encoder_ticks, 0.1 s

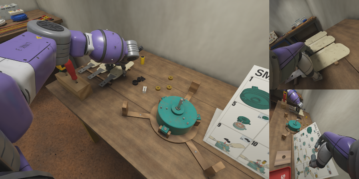R joints 100 75 -41 99 108 -89 -26, 462 -332 322, 0 0 -100, 61 79 0, 16, tips 17 25 106, 17 69 108, 6 44 74, -10 40 66. L joints 106 54 -104 72 50 -81 125, 556 491 22, 9 8 -99, 5 -100 -8, 80, tips 15 0 124, 21 -94 125, 4 -95 125, -12 -95 122. Torso joints 411. Base. Head 38 47. Camera 156 50 492, 54 43 -73, 62 -78 0
3188,2897,1577,3170,3274,1038,1758,16,17,25,106,17,69,108,6,44,74,-10,40,66,3257,2658,860,2866,2619,1121,3475,80,15,0,124,21,-94,125,4,-95,125,-12,-95,122,411,0,0,2048,2486,2580

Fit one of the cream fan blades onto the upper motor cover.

3191,2896,1578,3169,3274,1036,1759,16,17,25,106,17,69,108,6,43,74,-10,40,66,3274,2656,832,2865,2631,1131,3482,72,15,-6,125,21,-90,126,4,-93,125,-12,-91,122,410,0,0,2048,2485,2580
